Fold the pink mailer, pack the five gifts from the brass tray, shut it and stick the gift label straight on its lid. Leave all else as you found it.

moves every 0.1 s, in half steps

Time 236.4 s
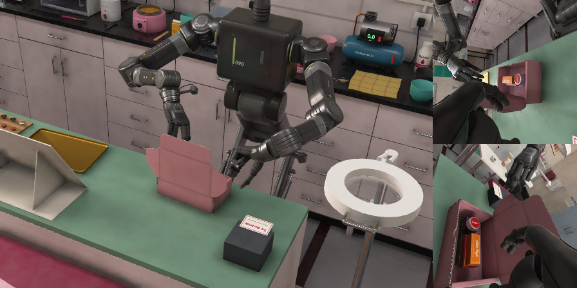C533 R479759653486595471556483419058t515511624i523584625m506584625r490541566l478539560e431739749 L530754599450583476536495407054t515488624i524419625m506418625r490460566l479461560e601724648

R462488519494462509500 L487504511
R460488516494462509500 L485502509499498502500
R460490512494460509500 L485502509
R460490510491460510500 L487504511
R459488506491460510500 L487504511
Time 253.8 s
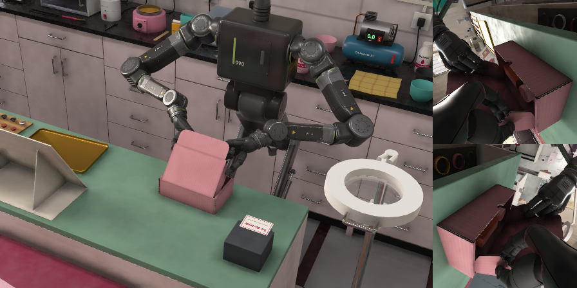C533 R480770651459542419591509459004t516538623i523558625m507555623r490543556l478542551e432747762 L522769630459542419587490451004t517463623i522442625m506446623r490457556l478458551e637750671

Rt500497499i500504500m501506500r500500501l500500501 Lt500503499i500496500m501494500r500500501l500500501
R498498501t500495501m500507501r500499504l500498504 Lt499505500i501496500m500493501r500500503l501502503
Rt499493502i501503501l500499503 Lt499506501m500494501r500501503l501503504
Ri501502501m499504502r500498506l501498505 Lt499505502i501498501m500496502r500502506l500501504
Rt499494501i501504501m499505501r500500504l501500503 L502498501t499505501i501495501m500495501r500501504l500501502
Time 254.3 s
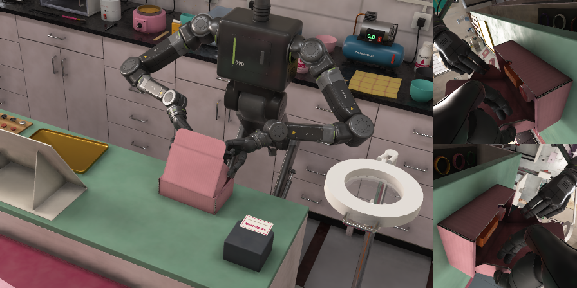C533 R480770651459542419591509459018t515530624i524562625m507562625r490541561l478540556e432747762 L522769629459542419587490451018t515471624i523438625m507438625r490459561l478460555e637749671

Rt500497500i500504500r500500504l500500503 Lr500500504l500500502
Rt500498500r500500502l500500502 Lr500500502
Rr500500502 Lr500500502l501500502
R499498502t500497500i500503500m500504500 Lt500503500i500497500m500496500r500500502
R498498501t500497500i500503500r500500501l501500501 L502498499r500500502l500500502
Rr500499501 Ll500500502
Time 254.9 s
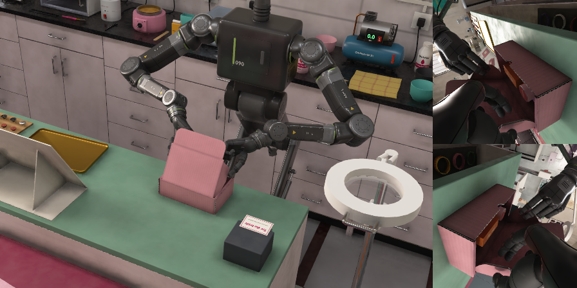C533 R479770651459542419591509459028t515526624i524568625m507569625r490541565l478540558e432747762 L522769629459542419587490451028t515475624i524432626m507431625r490459565l479461558e637749671

Lr500501501
R504498509t500498500i500502500m500501500l500499501 L504498509t500501500i500499500m500499500
R512494526 L512494526
R520490541t500498500i500502500m500502500 L520490541t500502500i500498500m500498500
R523486545 L523488545
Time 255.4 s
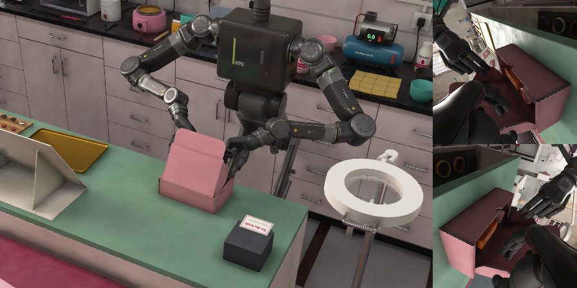C533 R481769655459542419591509459033t515523624i524571625m507570625r490540566l478539560e432747765 L524769633459542419587490451031t515476624i524430626m507430625r490460566l478461560e640749673

R522490541501502496500 L529486532507498498500t500504500i500496500m500496500
R516492527504504486500 L540486504521496491500
R510496515506508477500 L549486480532494488500t500505500i500496500m500496500
R508496510507508475500 L554488469537492485500i500496500m500497500
R510498511507508473500t500499500 L554488467537492485500t500504501i500496500m500496500
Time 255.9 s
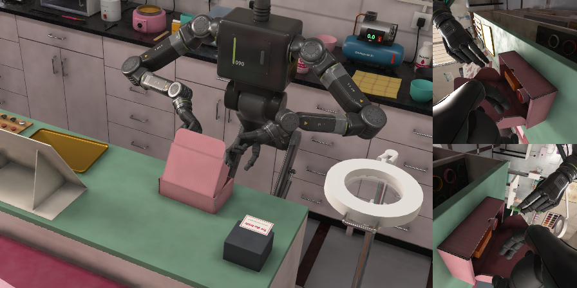C533 R485768662462550422589498455034t515523624i524571625m507572625r490540566l478539560e432749769 L535766634466559427588492453042t515482624i524425626m507424625r490460566l478461560e647739671

R509494513505508474500 L551488470535492486500t500504501i500496500m500496500
R509496513505510474500 L539492469535500486500t500504500i500497500m500496500
R509496513505510474500 L516498471532514488500
R507496512507508473500 L498502468529524491500t500503500i500498500m500498500
R507496512507508473500 L489504470527528493500
